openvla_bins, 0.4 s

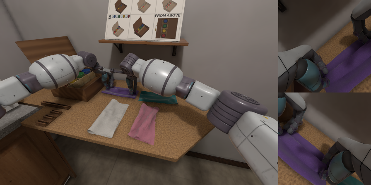R -48 -11 765, 0 85 52, 14 -52 84, 12, tips 22 43 153, 30 79 154, 6 73 154. L -227 -51 828, 0 85 52, -45 47 -76, 13, tips 22 -43 153, 29 -76 154, 5 -75 154. Base. Head 10 32. Camera 1327, 0 -85 -52

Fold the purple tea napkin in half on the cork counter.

128 128 128 128 128 128 56 128 127 128 128 128 128 128 130 128 128 128 128 128 128 128 57 128 129 128 128 128 128 128 127 128 128 128 128 128 128
